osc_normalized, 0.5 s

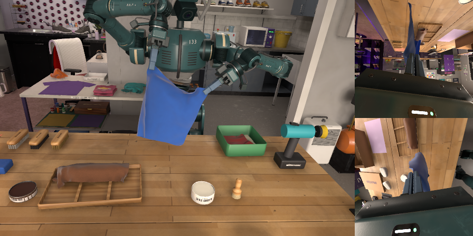R 482 -114 395, 29 -14 -95, -94 -22 -26, 2. L 460 95 304, 18 -77 -61, 98 7 19, 2. Base. Camera 1352 -60 604, -90 5 -43, 3 100 6

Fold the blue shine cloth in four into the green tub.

[-0.063, 0.012, -0.235, 0.269, 0.080, -0.131, 0.94, 0.003, 0.125, 0.027, 0.274, -0.005, -0.011, 1.00, 0.000, 0.000, 0.000]
